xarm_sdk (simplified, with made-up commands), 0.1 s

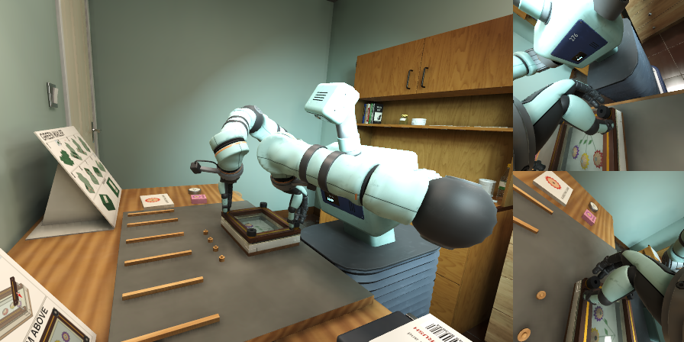R 531 -39 899, 0 1 -100, -40 -92 0, 34, tips 13 16 105, 20 63 106, 5 63 105. L 404 116 899, 1 0 -100, 83 56 1, 35, tips 13 -16 104, 20 -63 106, 5 -63 105. Base. Camera 749 594 1131, -43 -88 -19, -90 43 5
right.set_servo_cartesian([530.5, -39.0, 898.8, -179.7, 0.2, -23.6])
right.set_gripper_position(362)
right.move_thumb(12.6, 16.1, 104.6)
right.move_index(20.1, 62.9, 105.5)
right.move_middle(4.9, 63.2, 105.3)
left.set_servo_cartesian([403.9, 116.1, 899.1, 179.7, 0.2, 123.9])
left.set_gripper_position(366)
left.move_thumb(13.1, -15.6, 104.3)
left.move_index(19.6, -62.7, 105.6)
left.move_middle(5.1, -63.0, 105.4)
base.move(0.0, 0.0, 0.0)

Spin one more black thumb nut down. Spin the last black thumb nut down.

right.set_servo_cartesian([530.5, -39.6, 898.4, -180.0, -0.2, 2.9])
right.set_gripper_position(363)
right.move_thumb(12.7, 15.9, 104.6)
right.move_index(20.1, 62.7, 105.5)
right.move_middle(4.9, 63.0, 105.3)
left.set_servo_cartesian([403.8, 115.6, 898.6, 179.8, 0.1, 150.4])
left.set_gripper_position(368)
left.move_thumb(13.3, -15.5, 104.3)
left.move_middle(5.1, -63.5, 105.4)
base.move(0.1, -0.1, 0.0)
